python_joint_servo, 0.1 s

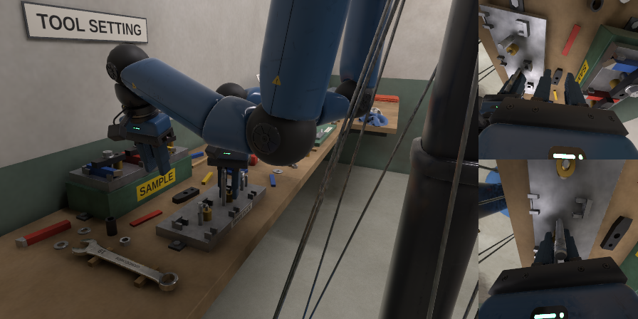R joints -44 -6 103 0 -97 119, 310 7 46, 0 0 -100, 96 26 0, 21. L joints -6 1 109 16 -108 -79, 430 119 127, 0 -26 -97, 100 0 0, 29. Torso joints 826. Base. Camera -16 622 375, 41 -85 -33, -89 -45 3
right.servo_j([-0.769, -0.101, 1.799, 0.001, -1.699, 2.073])
right.gripper.move(0.021)
left.servo_j([-0.108, 0.012, 1.910, 0.276, -1.880, -1.374])
left.gripper.move(0.029)
torso.move(0.826)
base.move(0.000, 0.000, 0.000)

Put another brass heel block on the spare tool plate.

right.servo_j([-0.768, -0.100, 1.795, 0.001, -1.696, 2.072])
right.gripper.move(0.036)
left.servo_j([-0.108, 0.012, 1.909, 0.276, -1.881, -1.374])
